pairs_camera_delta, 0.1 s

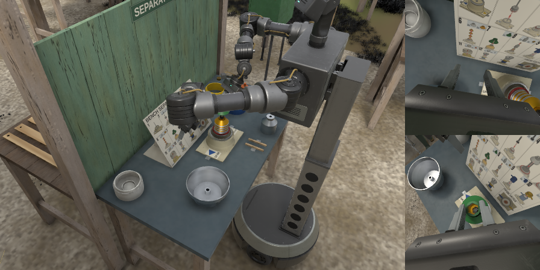R 102 -155 1516, -48 81 33, -56 -57 60, 31. L -87 -10 1440, -30 57 77, 50 -59 63, 54. Base. Camera 1194, 0 -73 -69

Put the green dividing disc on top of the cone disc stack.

R: position x=+1 y=+21 z=+21 rotation rx=+0.0 ry=-0.4 rz=-0.4 grip=-31 | L: position x=+0 y=+0 z=+0 | base forward=+0 left=+0 turn_left=+0.0
